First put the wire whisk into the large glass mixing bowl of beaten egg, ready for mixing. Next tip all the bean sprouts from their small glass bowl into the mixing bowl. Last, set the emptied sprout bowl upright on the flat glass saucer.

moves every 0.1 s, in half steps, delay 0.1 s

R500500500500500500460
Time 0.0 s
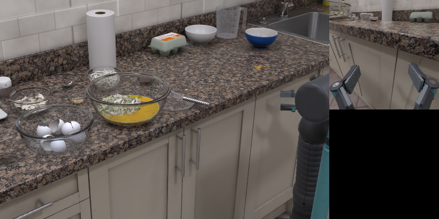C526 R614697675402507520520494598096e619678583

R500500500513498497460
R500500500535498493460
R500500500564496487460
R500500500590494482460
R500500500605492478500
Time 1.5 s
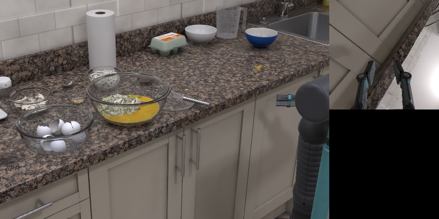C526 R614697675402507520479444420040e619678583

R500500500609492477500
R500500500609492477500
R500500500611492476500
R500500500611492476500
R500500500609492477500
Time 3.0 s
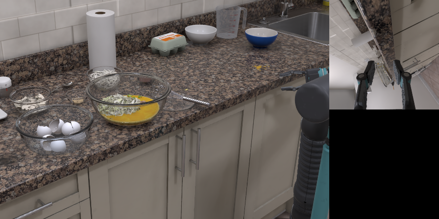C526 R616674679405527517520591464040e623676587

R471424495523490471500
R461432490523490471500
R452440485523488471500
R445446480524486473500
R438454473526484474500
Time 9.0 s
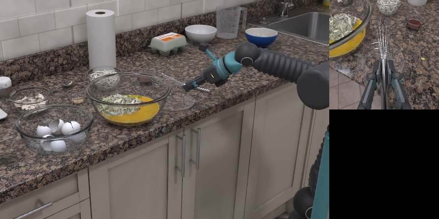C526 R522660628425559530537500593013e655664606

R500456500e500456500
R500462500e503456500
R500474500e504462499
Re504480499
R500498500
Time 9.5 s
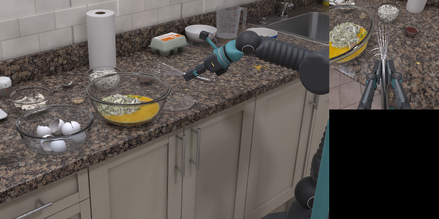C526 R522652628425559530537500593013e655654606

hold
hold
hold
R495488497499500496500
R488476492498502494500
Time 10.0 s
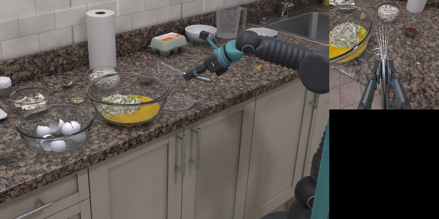C526 R522651628425559530537500593013e654654606

R471464480496504488500
R454456468493504485500
R435462454491502482500
R426470446491500482500
R421488443491500479500
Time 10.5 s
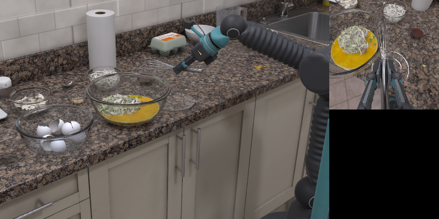C526 R509642619435571527539500592013e629652606

R423506441491500476500
R436524451490500475500
R451536465487500474500
R471538480487500474500
R485538491490500475500
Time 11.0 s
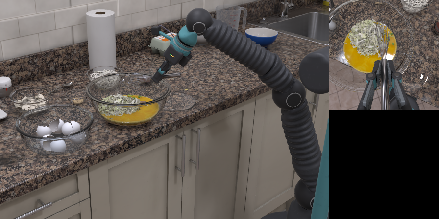C526 R495648607453586520539500592013e596660603

R496532498491500479500
R498528501491500482500
R498522501493500485500
R497518502496500488500
R498514501497500492500
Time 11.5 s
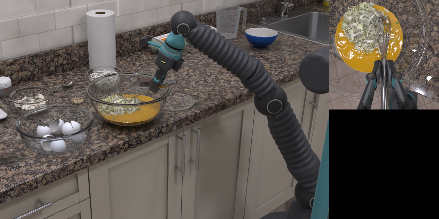C526 R494655607466593514539500592013e585664604

R498510501498500494500
hold
hold
hold
R500502500500500500514
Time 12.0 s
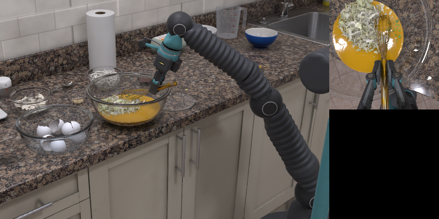C526 R494655607469594513539500592013e583666604

hold
hold
hold
hold
hold
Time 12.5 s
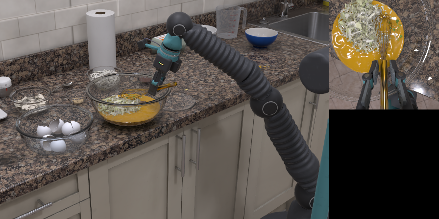C526 R493656607469594514540500592027e584665604

hold
hold
hold
R504494499501498504500
R509484498505498509500
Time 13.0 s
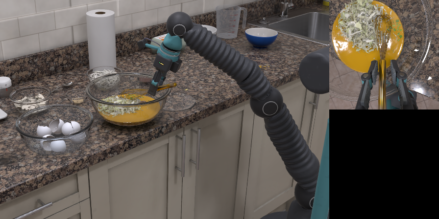C526 R493656607468594514539500592027e584665604

R516466495508500519500
R518456493511502527497
R522442498511504533500
R515442509508506532500
R500448536501510530500
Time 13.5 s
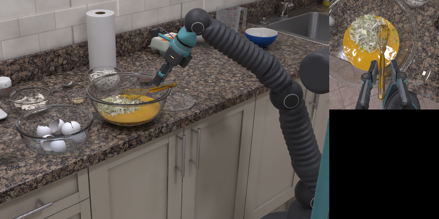C526 R498644607448583522541502591026e602657603

R485460561496512527500
R466480583493514523500
R454496593492514519500
R446510599494512515500
R443518599496510514500
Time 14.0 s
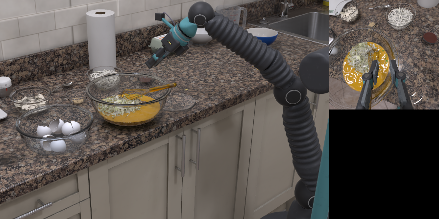C526 R489640628436573524550515585024e601658609

R445522598496510514500
R444524596494510512500
R446526596496510511500
R446528596496510511500
R446528596494510512500
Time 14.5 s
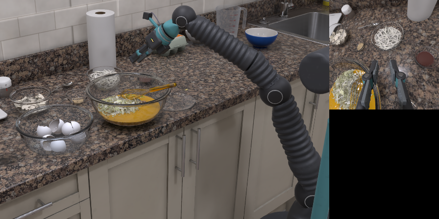C526 R474646653431568526555525580024e591662618

R446530596496510514500
R451530595496510514500
R457526588497508512500
R466522570496506511500
R476514550496506508500
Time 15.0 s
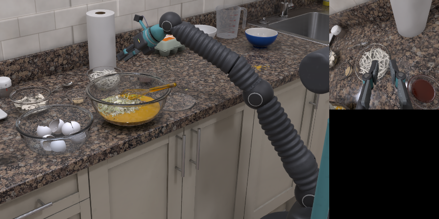C526 R462653676427562529558534574024e580670629

R487506526499504506500
R495502509
hold
hold
hold
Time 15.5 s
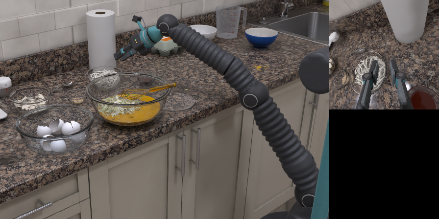C526 R461654679426560530558536573024e578672630

hold
hold
hold
hold
hold
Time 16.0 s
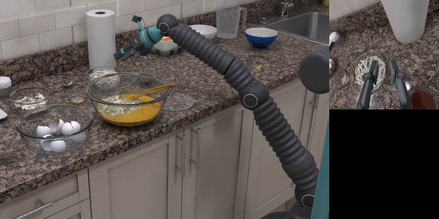C526 R461654679426560530558536573024e578672630

hold
hold
hold
hold
hold
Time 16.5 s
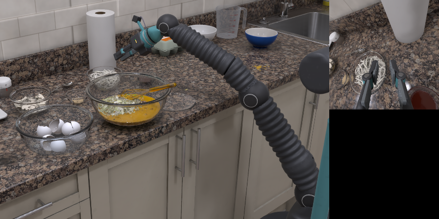C526 R461654679426560530558536573024e578672630

hold
hold
R500508500499500498500
R499518498498498497500
R495530497498498497500
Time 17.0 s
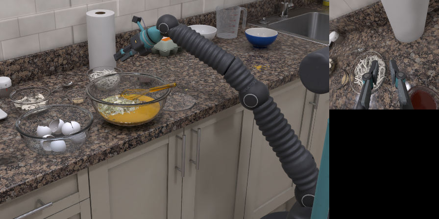C526 R460656679426561529558536573024e579671630

R488538494498498497500
R482544494
R482542497
R488530497
R490518497
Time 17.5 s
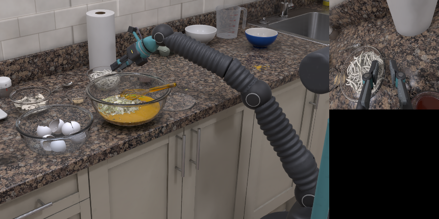C526 R457666678427562528558536573024e580670629

R496508498
hold
R500500500
hold
R500502500500500500476
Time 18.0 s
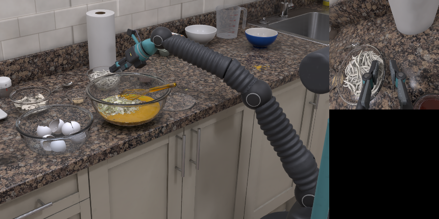C526 R456667678427562528558536573024e580670629

R500500500
hold
hold
hold
hold
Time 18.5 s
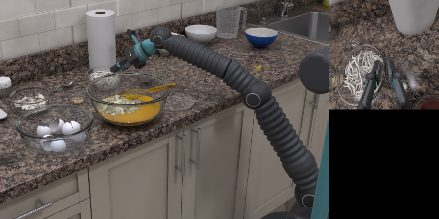C526 R456667678427562528558536573009e580670629

hold
hold
R502496499
R504488499
R508472497
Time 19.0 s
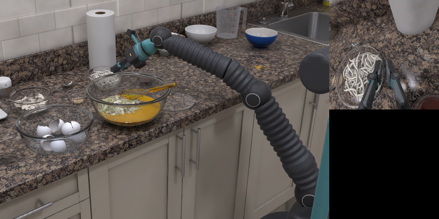C526 R456667677427563528558535573009e580670629

R512456496
R512452496
R510458497498500501500
R506474498
R503486498
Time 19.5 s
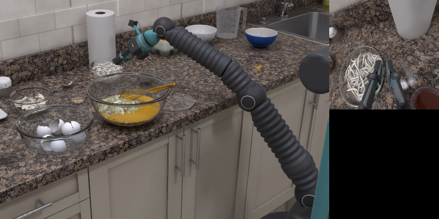C526 R459657677427563527558535573009e576674630

hold
hold
hold
hold
hold
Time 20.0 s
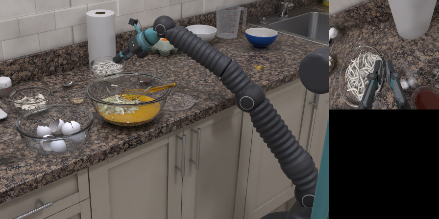C526 R458657676427563528558535573009e575674630

hold
hold
hold
R503496500498500501500
hold
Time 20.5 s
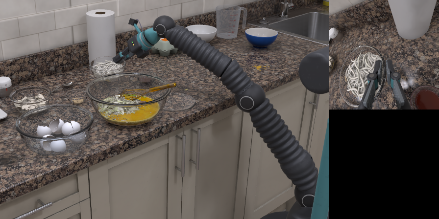C526 R459657676427563527558535573009e575674630

hold
R500498500
hold
hold
hold
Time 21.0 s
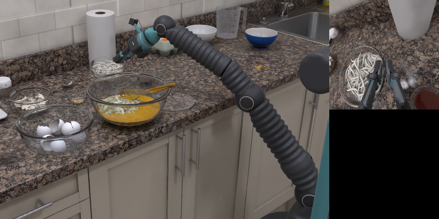C526 R459657676427563527558535573009e575674631

hold
hold
hold
hold
hold
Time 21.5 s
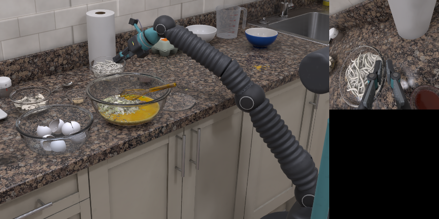C526 R459657676427563527558535573009e575674631

hold
hold
hold
R506486498501500502500
R513472494505500503500
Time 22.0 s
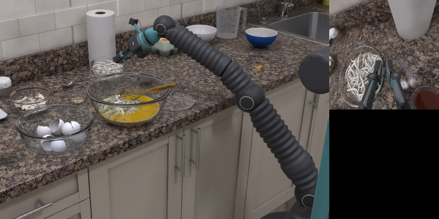C526 R459656676427563528558535573009e575674631

R531450488511500501500
R548434483516500500500
R563426473516500498500
R572428466516500495500
R575434456515500493500
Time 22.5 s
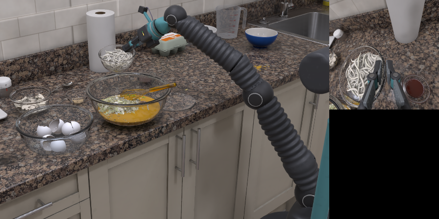C526 R472640671428560536558524578009e583667625

R570438447517498492500
R554446439519498492500
R535456434522496493500
R515468439528496493500
R502476448532494495500
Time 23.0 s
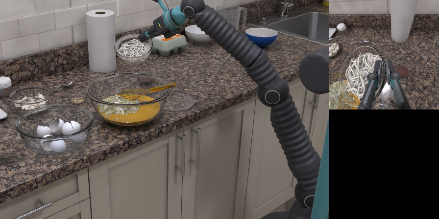C526 R484628656432556546558503582009e592661615

R493482452535492495500
R493484452535492495500
R491486453536494494500
R492488455536494494500
R492490455535492493500
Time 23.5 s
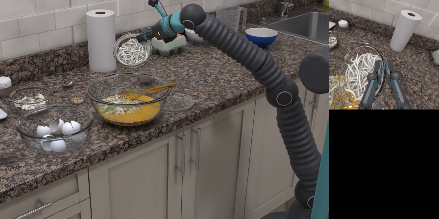C526 R482624644432543559552472581009e598659608

R492490455535492493500
R491492456536492494500
R494492457536492494500
R494494457535492495500
R490498459536492494500
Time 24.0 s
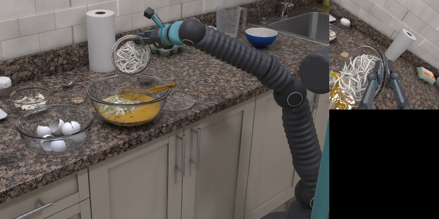C526 R479623632430526566545444570009e603657603

R493498462536492494500
R493498462536492494500
R493498462536494494500
R493496462536494494500
R494496467535494495500
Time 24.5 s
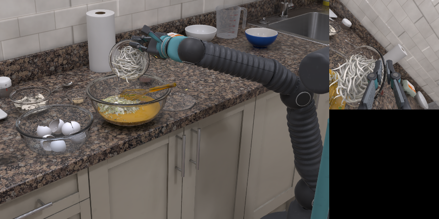C526 R477622622427508567537421550009e607656601

R494496469530494496500
R494496469530494496500
R494494469530496496500
R495492471529496498500
R495492471529496498500
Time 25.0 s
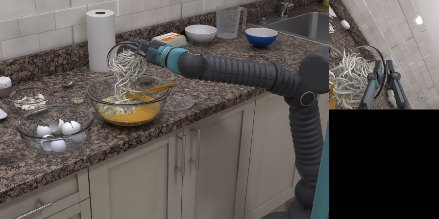C526 R475621614424492564532410528009e609656600

R495492471530496499500
R495492471530496499500
R496492473529496498500
R496492473530496499500
R493494472530496499500
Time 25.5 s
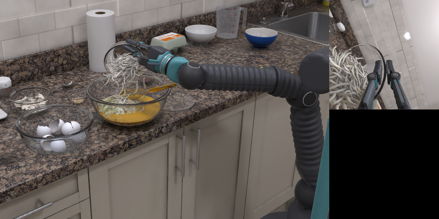C526 R474620607421478557530405504009e610655600

R494494474530498499500
R495494478527498499500
R496496482520498499500
R498498488513498500500
hold
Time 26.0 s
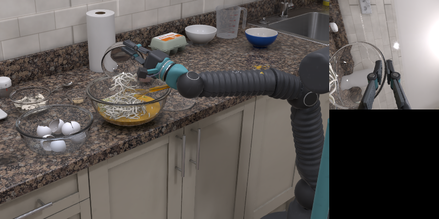C526 R473619601420467550529406485009e610655599

R500498500503500500500
hold
hold
hold
hold
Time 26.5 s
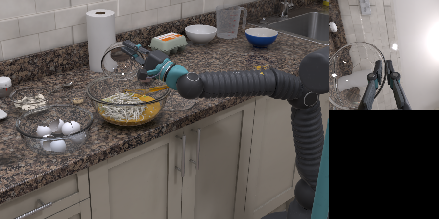C526 R473619601420467550529406484009e610655599

hold
hold
hold
hold
hold
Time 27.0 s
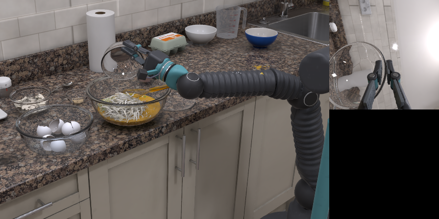C526 R473619601420467550529406484009e610655599

hold
hold
R504494505497500502500
R507490509490500503500
R512486518480500503500
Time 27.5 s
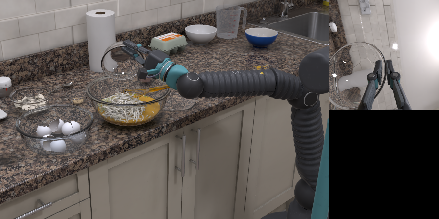C526 R473618601420467551530406486009e610655599

R517482525471500505500
R525482534467502506500
R530484538464502506500
R534488539461502506500
R538492541460502504500
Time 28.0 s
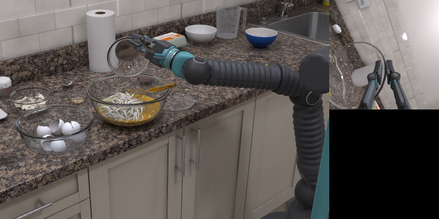C526 R479615609422480559534407513009e613655600

R542498543460502504500
R545500544460502504500
R549504545460504504500
R549510545461504503500
R550514544461504503500
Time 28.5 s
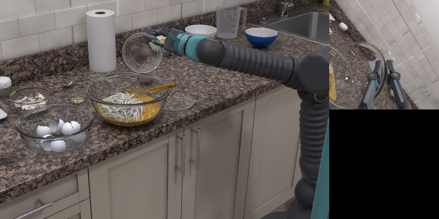C526 R491616622423502564538420547009e622653604

R552516543460504504500
R552520543458504502500
R552524543460504501500
R551526541460504501500
R550528537461506503500
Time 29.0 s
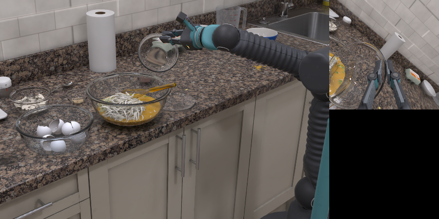C526 R505621633425524562541443571009e633652607

R549530535460506504500
R546534535460506504500
R545534534458504502500
R542536530460504501500
R540536527461506503500
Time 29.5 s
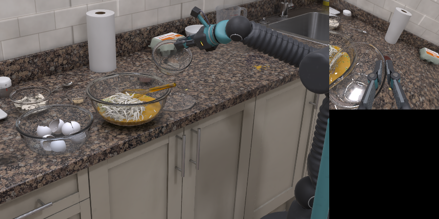C526 R516630642426543553545473585009e643652606

R534540524460506504500
R532542521460506504500
R528542519460506504500
R522542515461506506500
R519542511461504506500
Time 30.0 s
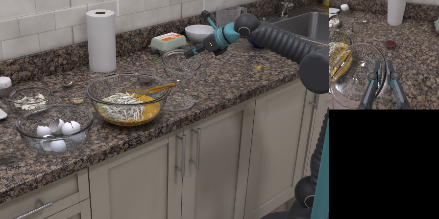C526 R524642647427556538550506587009e649653603

R512542506461504506500
R508540504461504506500
R503534500468504505500
R502526499475502504500
R502516499487502503500
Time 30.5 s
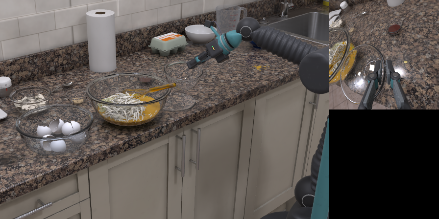C526 R526651648425562522551533579008e651654600

R500506500494500502500
hold
R500500500
hold
hold
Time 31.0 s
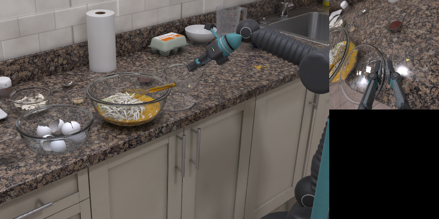C526 R526652648425562521551536578008e651654599

hold
hold
hold
R498506497496500498500
R493514495495500497500
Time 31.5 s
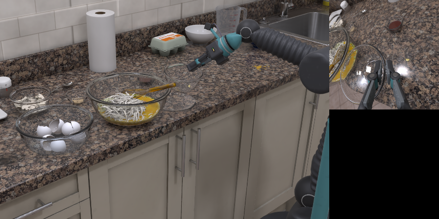C526 R526653647425563520551536578008e651654600

R485528491492500493500
R480538488489500493500
R478542485489500493500
R482538487492500493500
R485530491495500497500
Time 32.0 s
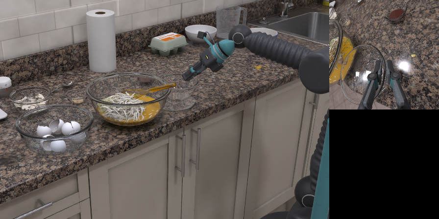C526 R521662644429569516554538575008e647653602

R489522493496500498500
R496512495
R499506498500500500516
hold
R500500500
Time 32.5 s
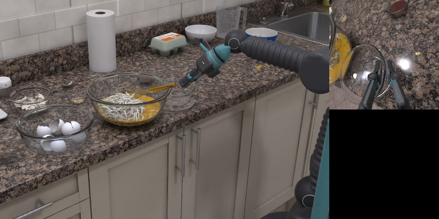C526 R519665644430570515554538575009e647653602

hold
hold
hold
hold
hold
